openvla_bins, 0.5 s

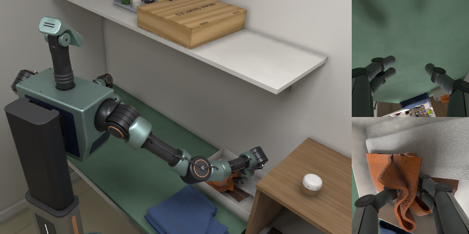R 288 288 1616, -23 51 83, 64 72 -26, 8, tips 0 -20 145, 12 6 147, -12 6 147. L -323 5 1975, 35 91 23, 91 -39 14, 51, tips 0 34 145, 12 -33 147, -12 -34 147. Base. Camera 1243, 4 -81 -58

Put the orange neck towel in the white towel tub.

134 142 132 126 128 128 0 128 128 128 128 128 128 128 128 128 128 128 128 128 128 128 103 128 128 128 128 128 128 128 128 128 128 128 128
